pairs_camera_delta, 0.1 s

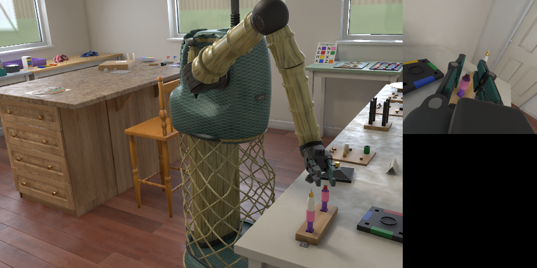R 370 127 1232, -8 33 -94, -100 1 9, 30. Base. Camera 655, -5 -95 -32

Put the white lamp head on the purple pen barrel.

position x=+16 y=-16 z=+29 rotation rx=+4.3 ry=-2.4 rz=+4.9 | base forward=+0 left=+0 turn_left=+0.0
